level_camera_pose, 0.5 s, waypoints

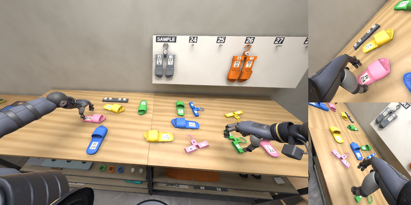R 352 412 230, -2 100 1, -51 -2 86, 60, tips 15 9 124, 24 84 125, 6 84 125, -10 40 66, -21 39 59. L -432 484 467, -10 99 0, -9 0 -100, 63, tips 15 -8 125, 24 -86 126, 6 -86 125, -10 -41 66, -21 -39 60. Base. Head 19 40. Camera 542, 0 64 77, 100 0 0
R588603308498600501449498586060t500500500i500500500m500500500r500500500l500500500 L392621367490599500491500400063t500500500i500500500m500500500r500500500l500500500 B500500500 E500500

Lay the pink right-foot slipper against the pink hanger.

Rm500501500 L391632367490599501490500400063l501500499 E501500
